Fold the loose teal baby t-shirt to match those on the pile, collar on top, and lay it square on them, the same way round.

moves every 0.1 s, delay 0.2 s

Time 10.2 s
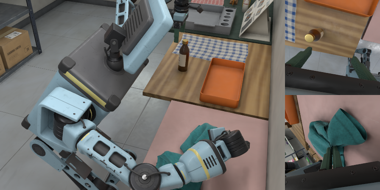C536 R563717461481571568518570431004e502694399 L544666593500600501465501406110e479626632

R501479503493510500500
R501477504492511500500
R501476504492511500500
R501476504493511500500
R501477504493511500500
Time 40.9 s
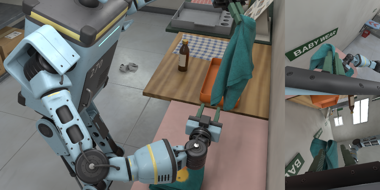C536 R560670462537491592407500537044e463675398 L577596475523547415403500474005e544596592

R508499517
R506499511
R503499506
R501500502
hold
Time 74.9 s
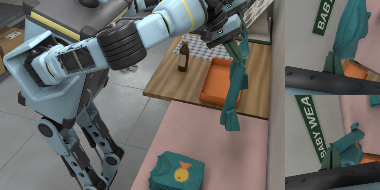C536 R574619454558579479426562526003e487585413 L591619501552577464422560515003e548607589

hold
hold
hold
hold
hold
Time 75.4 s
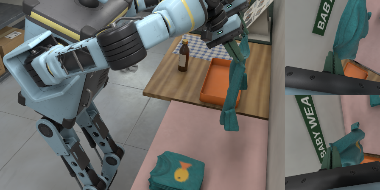C536 R574619454558579479426562526003e487585413 L591619501552577464422560515003e548607589

hold
hold
hold
hold
hold
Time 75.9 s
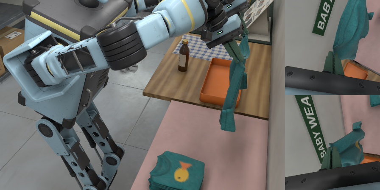C536 R574619454558579479426562526003e487585413 L591619501552577464422560515003e548607589

hold
hold
hold
hold
hold
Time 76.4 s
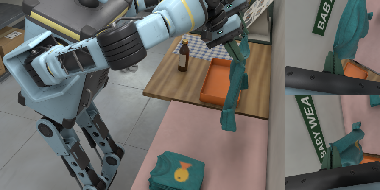C536 R574619454558579479426562526003e487585413 L591619501552577464422560515003e548607589

hold
hold
hold
hold
hold
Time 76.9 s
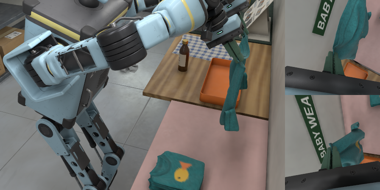C536 R574619454558579479426562526003e487585413 L591619501552577464422560515003e548607589

R501501500 L501501500
R504503497 L505503498
R508506494498501501500 L509506496
R514510490496501501500 L514510492499500500500
R518513488495500501500 L519513491
R520514486495500502500 L521515490499500500500
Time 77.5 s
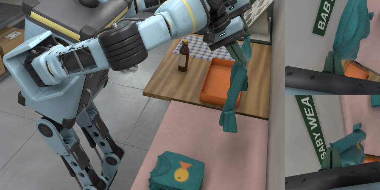C536 R577621452557579477425561525003e488585413 L594620499552577464422560515003e548608588

R520513486495500502500 L521513490
R519513487495500501500 L520513490499500500500
R518513487495500501500 L520513490
R519513487495500501500 L521513490499500500500e502504488
R519513486495500501500 L520513491e501503490
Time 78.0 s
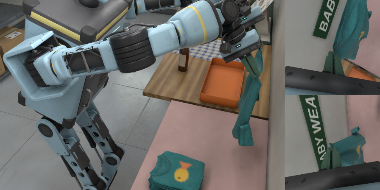C536 R587628444554578470423561519003e493590418 L605628494552577462421560514003e550612582

R515511489496500501500 L516510493499500499500
R510507493497500501500 L511507495
R505503497 L506503498
R501501499
hold
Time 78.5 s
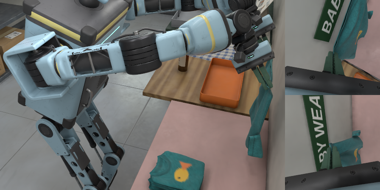C536 R595634439552577464422560515003e498595423 L614634490552576461421560513003e551615576

hold
hold
L500500500
hold
hold
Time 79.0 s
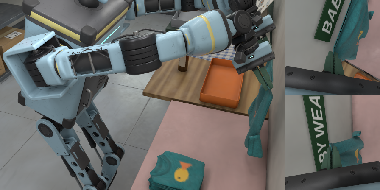C536 R595634438553577464422560515003e498596424 L614634490552576461421560513003e551615576

hold
hold
hold
hold
hold
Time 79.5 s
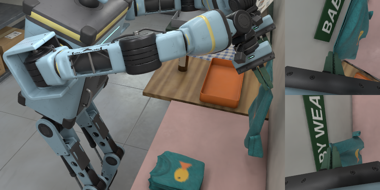C536 R595634438553577464422560515003e498596424 L614634490552576461421560513003e551615576

hold
hold
hold
hold
hold
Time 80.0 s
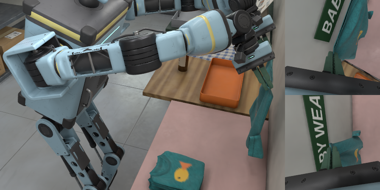C536 R595634438553577464422560515003e498596424 L614634490552576461421560513003e551615576

hold
hold
hold
hold
hold
